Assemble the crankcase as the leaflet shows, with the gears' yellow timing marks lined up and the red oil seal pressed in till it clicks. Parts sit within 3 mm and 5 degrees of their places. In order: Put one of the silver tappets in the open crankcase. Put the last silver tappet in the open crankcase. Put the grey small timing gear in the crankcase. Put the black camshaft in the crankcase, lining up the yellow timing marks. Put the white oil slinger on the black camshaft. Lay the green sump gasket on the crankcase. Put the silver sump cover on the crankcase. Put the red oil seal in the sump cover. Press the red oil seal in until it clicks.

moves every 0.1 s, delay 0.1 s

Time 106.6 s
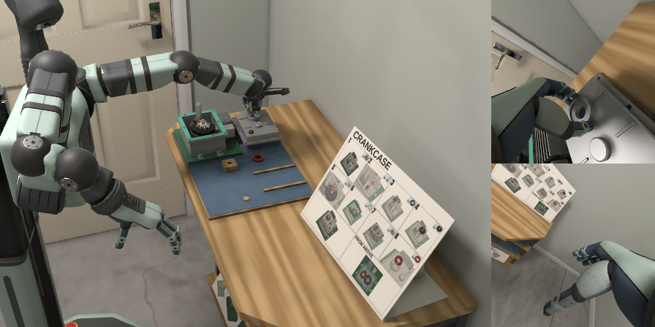C536 R456695462500600500600500506081t513490603i518589604m503590605r489590602e410638514 L507773704501600501531501405038t513486605i521436605m504435605r492464547e456701645

L497464499
L495461499499500500500
L492460498t502464487m501516495
L486461497499499500500
L479465495
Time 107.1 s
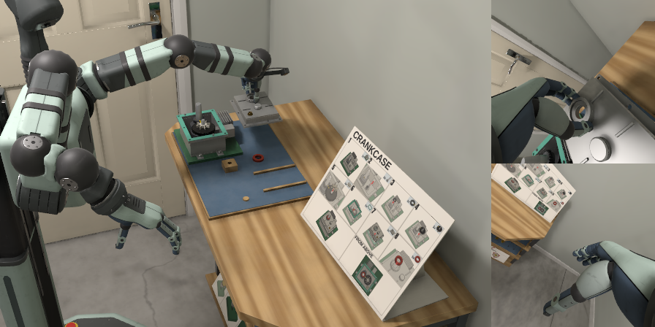C536 R456695462500600500600500506081t513490603i518589604m503590605r489590602e410638514 L505755703501600500531500405038t513486605i521436605m505435605r492464547e453688644

L473470493
L467477492499500499500
L463484491
L461491491499499500500
L461495490t506464487i497518496
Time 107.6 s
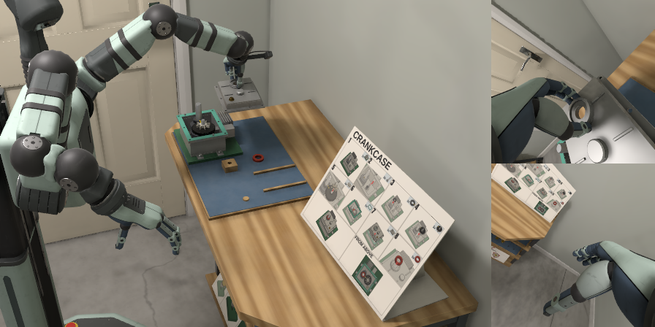C536 R455695462500600500600500506081t513490603i518589604m503590605r489590602e410638515 L491742700502600500532499405038t510486605i521436605m506435605r492464547e442666644

L461498491499499500500
L461498490
L461501491498499500500
L464506491
L472513493
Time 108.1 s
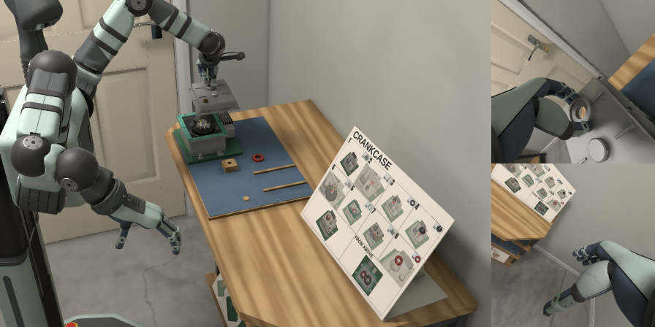C536 R456695462500600500600500506081t513490603i518589604m503590605r489590602e410638514 L470741694502600499533498406038t512486605i520436605m506435605r492464547e427653648

L482518496
L491519498
L496516499
L498509500
L498503500
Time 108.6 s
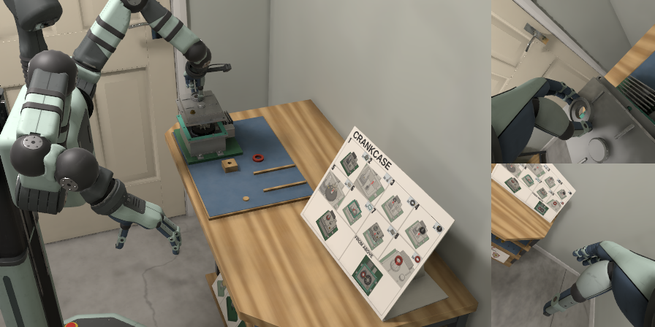C536 R456695462500600500600500506081t513490603i518589604m503590605r489590602e410638514 L462750692502600498534497406038t512486605i520436605m506435605r492464547e426653652

Lt506464487m499517495
L498498499
hold
L499500500499499500500
L500503500499497500500
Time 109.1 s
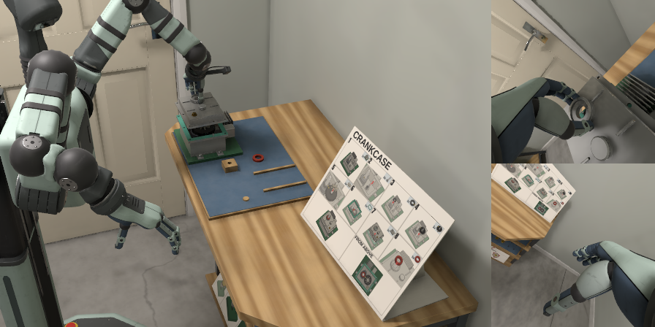C536 R455694462500600500600500506081t513490603i518589604m503590605r489590602e410638514 L462752692502600498534497406038t515486605i520435605m506435605r492464547e426654652

L500505500499497500500
L500505500
L499504500
L498504500t502464487m499516495
L499505499
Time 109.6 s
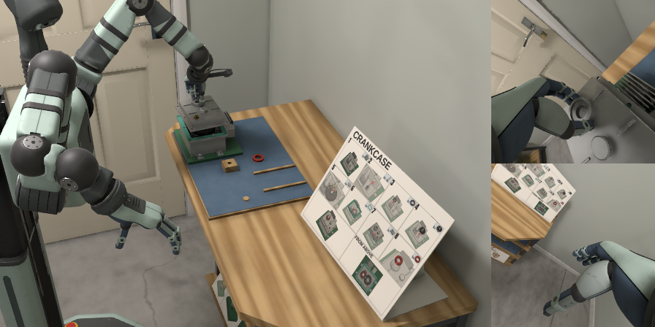C536 R456695462500600500600500506081t513490603i518589604m503590605r489590602e410638514 L462755693501600497537497407038t515486605i520435605m506435605r492464547e428656653

L499506499
L499507500
L499507500
L499505500t501464487
hold
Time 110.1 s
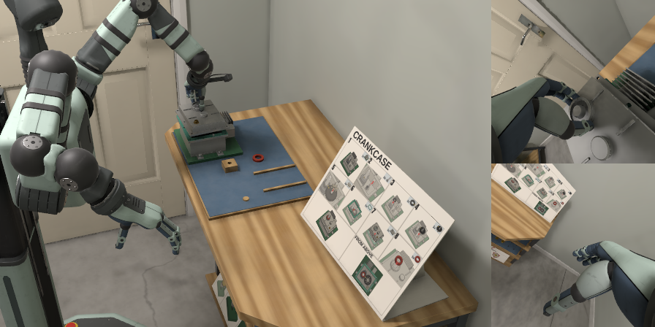C536 R456695462500600500600500506081t513490603i518589604m503590605r489590602e410638514 L462759693501600497537497407038t514486605i520435605m505435605r492464547e430658654

hold
hold
L499498499500501499500
L499499499500502499500
L499499500499503500500
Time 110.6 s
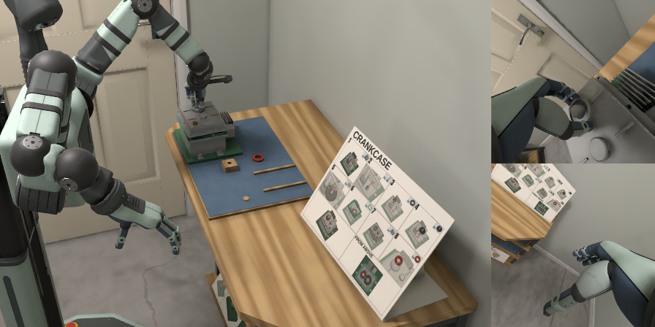C536 R455695462500600500600500506081t513490603i518589604m503590605r489590602e410638514 L462760692502600497536497407038t512486605i520435605m505435605r492464547e431659654

L498498500
L498498500500501500500
hold
hold
L499498499
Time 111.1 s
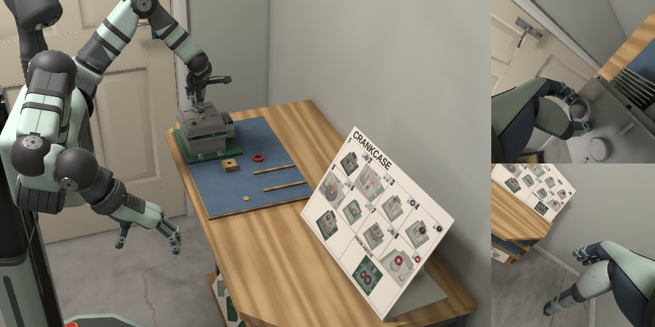C536 R456695462500600500600500506081t513490603i518589604m503590605r489590602e410638514 L462760693502600497533497406038t512486605i520435605m505435605r492464547e430658654

L500498499499499501500
hold
L499498500
hold
hold
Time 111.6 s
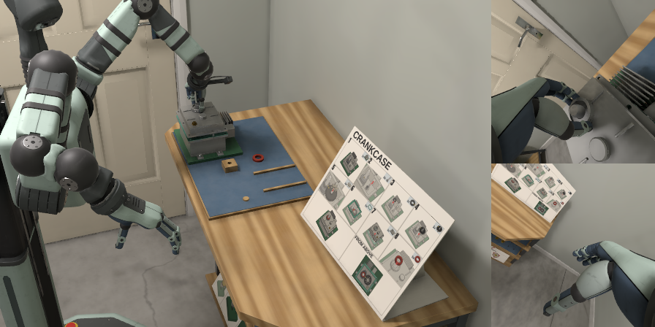C536 R456695462500600500600500506081t513490603i518589604m503590605r489590602e410638514 L462760692501600497534497406038t512486605i520435605m505435605r492464547e431659654

L499499500
L499501500501499499500
L499503500
L499503500
L499503500
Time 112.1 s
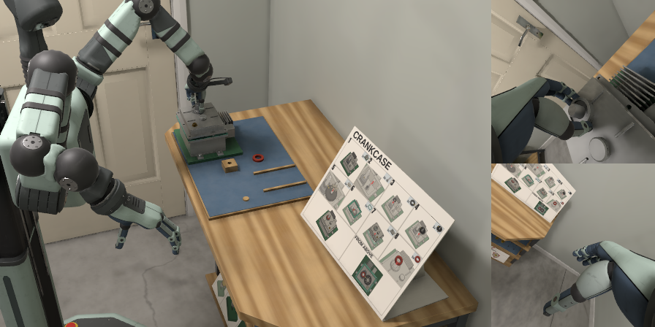C536 R455695462500600500600500506081t513490603i518589604m503590605r489590602e410638514 L462761693501600498535497406038t512486605i520435605m505435605r492464547e432659654

L499503500
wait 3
L499500499t501481496i499510499m500509498
Lt499500500i500501500m500501500
Lt500501500i500499500m500499500
hold
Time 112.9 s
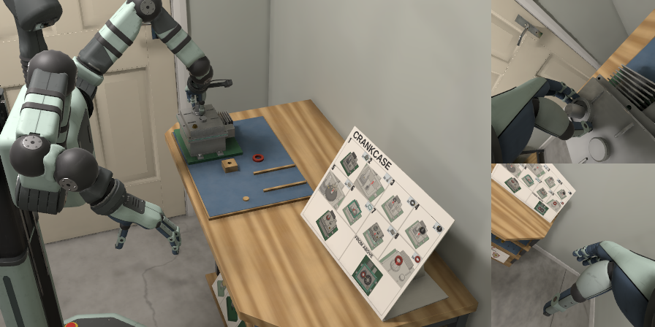C536 R455695462500600500600500506081t513490603i518589604m503590605r489590602e410638514 L462763693501600498535498406040t512487605i520435606m505434605r492464547e432661654

L499500500t501500500i500499500m500499500
Li500499500m500499500
Lt500504499i500495500m500495500
Lt500506499i500493500m500493500r500501504
Lt500504500i499493500m500493500
Lt500501500m501495500r500501504
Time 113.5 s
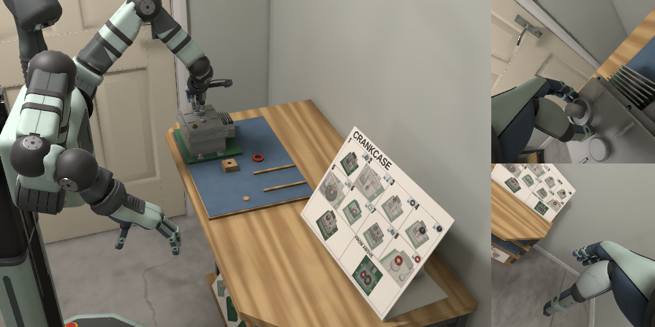C536 R455695462500600500600500506081t513490603i518589604m503590605r489590602e410638514 L463763692501600498535497406052t512493604i520428605m505428605r492465549e432661655

Lt500498500r500501505
Li500501500
Li500502500
hold
Lm500500501r500500501
Li501501500
L499498500t500502500i501498500m500497500
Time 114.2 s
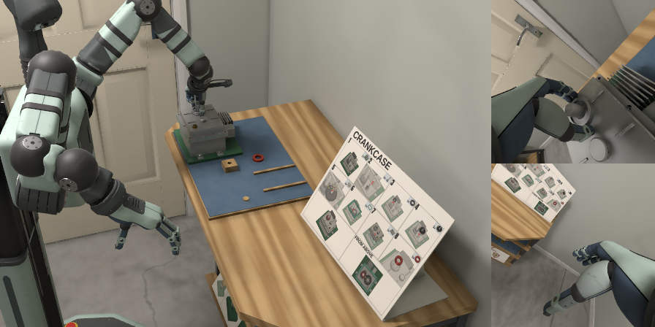C536 R455695462500600500600500506081t513490603i518589604m503590605r489590602e410638514 L462763692501600498535497406052t512492604i519427605m506425605r492466555e432661655

L499490500i500498500m500497500
L499479500500501500500i500499500m500499500
L502467499500504500500i500501500m500502500
L508461495500509500500m500503500
L524472484500518500500m500503500
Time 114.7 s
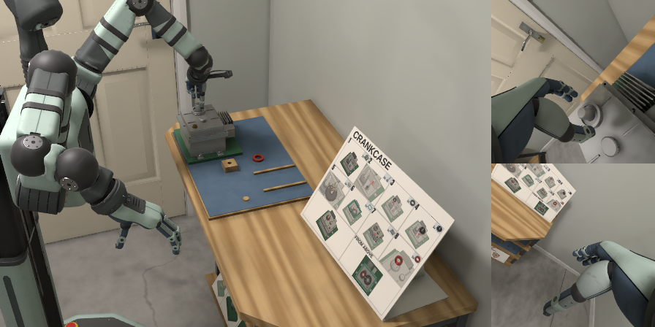C536 R455695462500600500600500506081t513490603i518589604m503590605r489590602e410638514 L463752692501600497531497405055t512493604i520426605m506424605r492466555e428656652

L541488474501526500500
L550498470501532500500m500502500
L551501469500535500500
L548503470500536499500
L546507472500537499500
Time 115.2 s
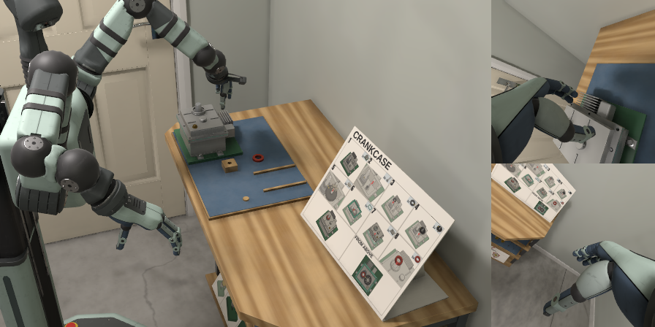C536 R456695462500600500600500506081t513490603i518589604m503590605r489590602e410638514 L487748678499600498478498403054t512493604i520427605m506427605r492466555e430653643

L542517474500538499500
L539528476500538499500
L531541481500536499500
L522550487499534498500
L511552493499530498500
